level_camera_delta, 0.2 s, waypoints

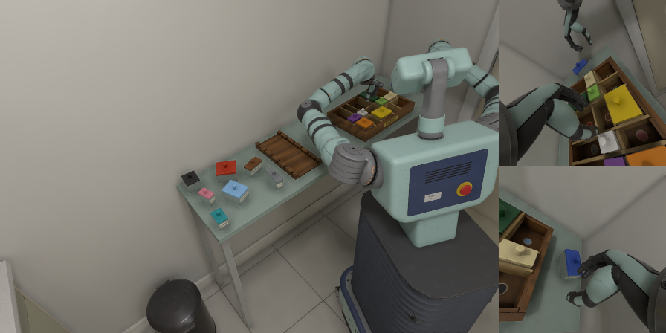R 648 857 1395, 0 100 -2, -13 2 99, 36, tips 12 15 104, 20 64 105, 5 63 105. L 418 850 1280, -2 100 -1, -59 -2 -81, 36, tips 12 -15 104, 20 -64 105, 6 -64 106. Base. Camera 978, -9 68 73, 99 13 0

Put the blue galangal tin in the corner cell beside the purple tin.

R492509544502503500501t500500500i500500500 L458494463499499500499t500500500i500500500m500500500 B500500500
